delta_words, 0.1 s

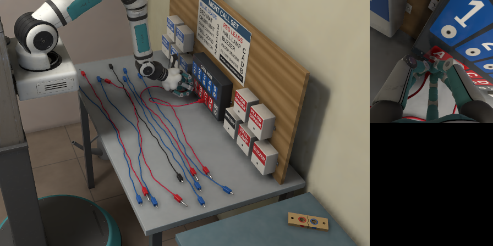R 75 1139 1767, 75 58 31, 19 25 -95, 6, tips 0 -9 141, 4 -1 140, 5 8 141, -3 14 143, -11 -10 143. Base. Camera 1201, 3 60 80, 100 -5 0

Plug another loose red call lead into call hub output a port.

R right 11 up 1 away 5 tipaway 0 open 10t500519486i476507477m483475475r515471473l529519471 B500500500
